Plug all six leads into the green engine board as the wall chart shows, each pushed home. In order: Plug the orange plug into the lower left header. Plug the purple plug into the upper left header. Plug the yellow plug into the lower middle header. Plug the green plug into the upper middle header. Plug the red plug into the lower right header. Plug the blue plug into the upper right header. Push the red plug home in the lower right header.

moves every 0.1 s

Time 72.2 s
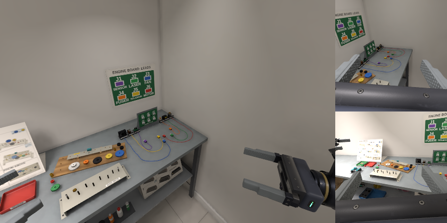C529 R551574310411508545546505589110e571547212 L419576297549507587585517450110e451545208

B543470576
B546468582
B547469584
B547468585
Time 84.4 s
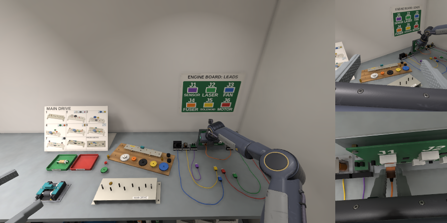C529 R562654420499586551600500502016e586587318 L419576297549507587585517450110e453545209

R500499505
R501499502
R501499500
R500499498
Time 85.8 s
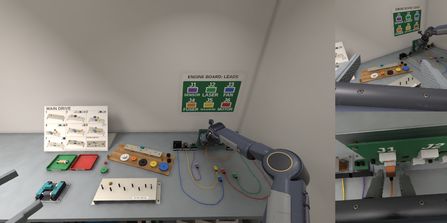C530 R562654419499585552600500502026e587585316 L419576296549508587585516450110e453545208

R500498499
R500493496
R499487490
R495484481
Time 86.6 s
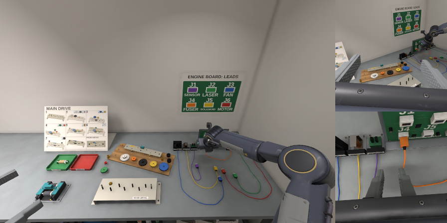C529 R553649401499585552600500502026e588573307 L419576296549507587585516450110e453545208

R472510454498500500500
R477516455
R484519460
R491518469
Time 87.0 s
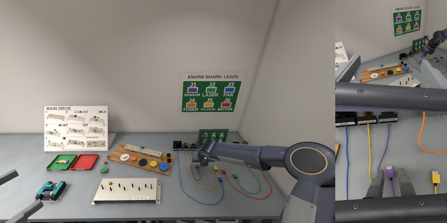C529 R545656384499586551600500503026e585565301 L419576297549508587585516450110e453545208

R497512481
R499507491
hold
hold
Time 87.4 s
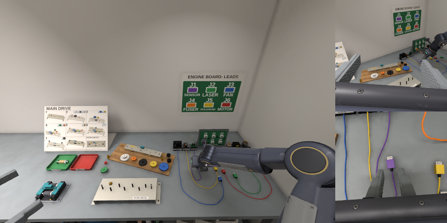C529 R544659380499586551600500503026e585564300 L419576296549508587585516450110e453545208

hold
R500501501500499500500
R500503504500497500500
R499507507500495500500
R499509508500494500500
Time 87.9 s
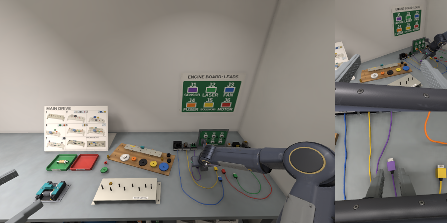C529 R544660382497586550600500507026e585565302 L419576296549508587585516450110e453545208

R499511507500495500500
R499511505
R500510503
R500508502
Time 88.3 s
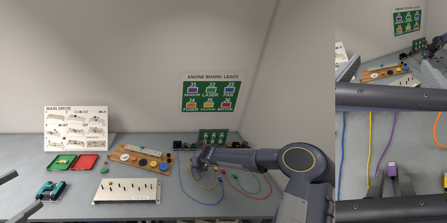C529 R543665385495587550599500511026e586569305 L419576296549508587585516450110e453545208

R500505500
hold
hold
R500499499500500500474
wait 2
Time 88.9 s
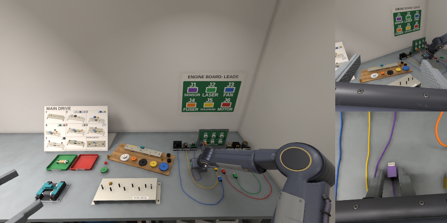C529 R543667385495586550599500511026e585570306 L419576296549508587585516450110e453545208

hold
hold
hold
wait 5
R501499499
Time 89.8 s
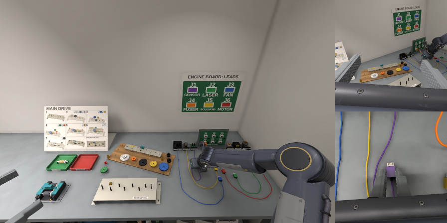C529 R543667385495586550599500511016e586570306 L419576296549508587585516450110e453545208

hold
hold
hold
R500492500
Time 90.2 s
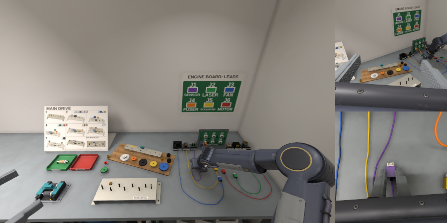C529 R544667385495587550599500511016e586570306 L419576296549508587585516450110e453545208

R501484502
R504471505
R509462509
R520458514500502500500
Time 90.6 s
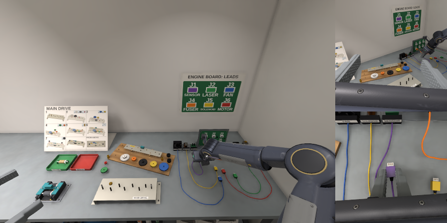C529 R546654388495586550599500511016e588567302 L419576296549508587585516450110e453545208

R529460519500505500500
R534468523500506500500
R535475528500506500500
R527484537
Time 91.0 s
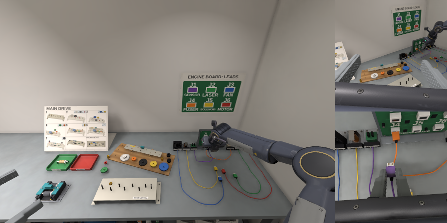C529 R560642399499587550600500502016e591568300 L419576296549508587585516450110e453545208

R513493541
R504499536
R500500525
R499500517
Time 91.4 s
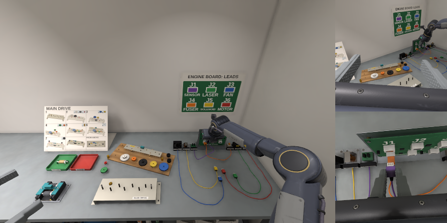C530 R562641412499587549600500502016e588577309 L419576296549508587585516450110e453545208

R499499512
R500500506
hold
R500499499
hold
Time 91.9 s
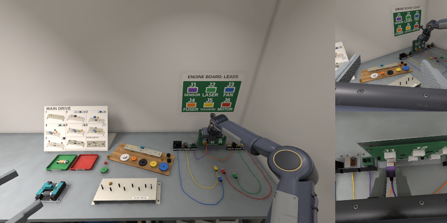C530 R562641415499587550600500502016e587579312 L419576296549508587585516450110e453545208

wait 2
R500499500
R500499501
R500499503
R500499504
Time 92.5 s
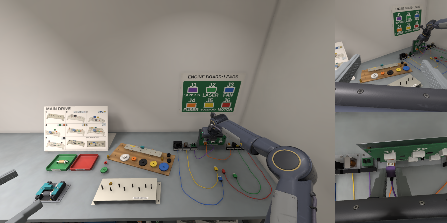C530 R562641416499587550600500502016e586579313 L419576296549508587585516450110e453545208

R500499505
R499499505
R499499506
R500499507
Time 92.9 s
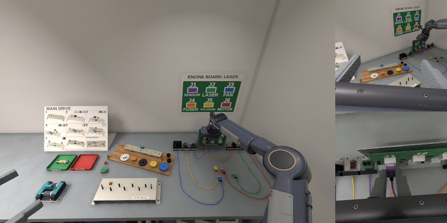C529 R562641418499587549600500502016e585581315 L419576296549507587585516450110e453545208

R500499508
R500499509
R500499509
hold
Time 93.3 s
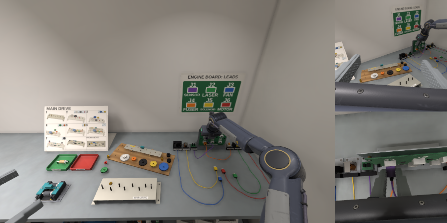C529 R562641419499588548600500502016e584583316 L419576297549507587585517450110e453545209

R500499504
R500499502
R500499500
R500499498
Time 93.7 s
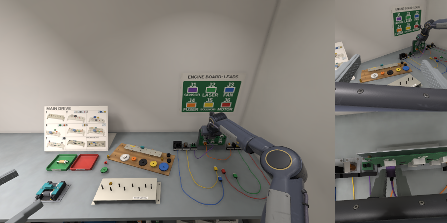C529 R562641419499587549600500502016e584582315 L419576296549508587585516450110e453545208

hold
R499499498
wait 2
R499499498500500500510
hold
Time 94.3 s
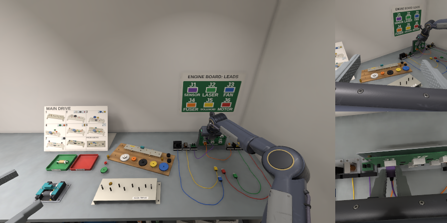C530 R562641419500586550600500501016e585581315 L419576296549508587585516450110e453545208

hold
hold
hold
R501499499
R501496497
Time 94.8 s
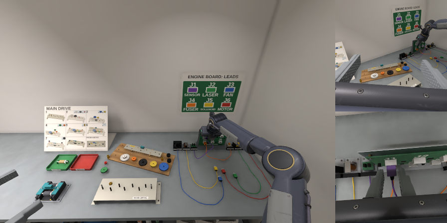C530 R562641418499587550600500502026e585581315 L419576296549508587585516450110e453545208

R501491494
R501486487
R502484478
R506488467500501500500
